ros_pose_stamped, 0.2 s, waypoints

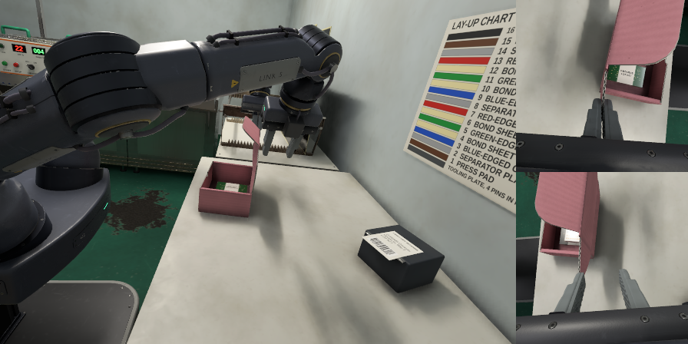R 597 -75 216, -2 44 -90, 100 2 -2, 45. L 594 220 170, -2 -44 -90, -100 1 2, 2. Base. Camera 446 -640 392, 18 91 -37, 98 -14 14
right_pose: {position: {x: 0.5974, y: -0.0750, z: 0.2155}, orientation: {x: -0.683, y: -0.695, z: -0.152, w: 0.167}}
right_gripper: {position: 0.0451}
left_pose: {position: {x: 0.5943, y: 0.2199, z: 0.1697}, orientation: {x: 0.688, y: -0.691, z: 0.150, w: 0.166}}
left_gripper: {position: 0.0020}
base: {forward: 0.0000, left: 0.0000, turn_left: 0.000}

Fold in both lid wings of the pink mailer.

right_pose: {position: {x: 0.5859, y: -0.0730, z: 0.2107}, orientation: {x: -0.701, y: -0.677, z: -0.156, w: 0.163}}
right_gripper: {position: 0.0401}
left_pose: {position: {x: 0.5945, y: 0.2201, z: 0.1696}, orientation: {x: 0.688, y: -0.690, z: 0.151, w: 0.166}}
left_gripper: {position: 0.0034}
base: {forward: 0.0000, left: -0.0001, turn_left: 0.000}
